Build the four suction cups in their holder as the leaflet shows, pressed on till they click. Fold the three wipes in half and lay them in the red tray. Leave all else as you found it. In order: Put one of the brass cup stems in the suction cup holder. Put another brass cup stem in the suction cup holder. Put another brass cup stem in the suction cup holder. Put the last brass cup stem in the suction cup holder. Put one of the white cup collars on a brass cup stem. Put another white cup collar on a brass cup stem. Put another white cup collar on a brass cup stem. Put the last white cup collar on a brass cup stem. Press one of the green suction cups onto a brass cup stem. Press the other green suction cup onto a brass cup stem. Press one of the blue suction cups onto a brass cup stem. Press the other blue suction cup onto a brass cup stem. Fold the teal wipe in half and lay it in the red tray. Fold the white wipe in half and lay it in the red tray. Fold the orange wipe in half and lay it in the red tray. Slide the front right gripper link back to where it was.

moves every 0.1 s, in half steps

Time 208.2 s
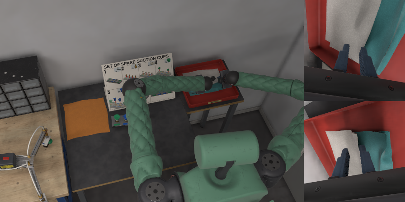C556 R625931593484581557521559422022e726835490 L583931581484581557521559422022e491832493

R502472480498500500503 L502474480498500500503
R505466478494500497500 L503466478494500497500e506490503
R505460478488500497504e498478504 L502460480490500497504
R505456478482500496500e493472511 L504456480484500496500
R502456480480500496500e488472513 L504456480481500494500e508502503
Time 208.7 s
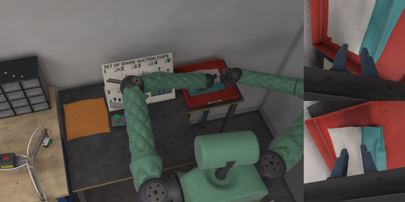C556 R627922588486585550522552418026e728829488 L584922576486585551522553418027e488826493

R502460480481500494500 L502460480481500494500e500500500
R502464482483500494503 L502462482482500496500
R502464484484500496500 L502466484484500496500
R502472486488500497500 L504474486488500497503
R501476488490500497500 L501476488490500497500
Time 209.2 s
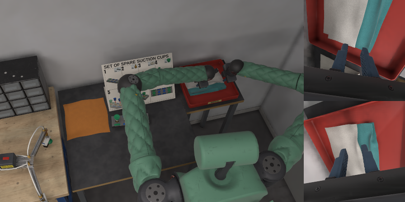C556 R628914584490592537524539411029e728824488 L585914573490592537524539411027e486823492

R499482490492500497500 L499480490492500497500
R501484492494500497500 L499486494494500499500
L498490496
R500494496498500500500
L498496496
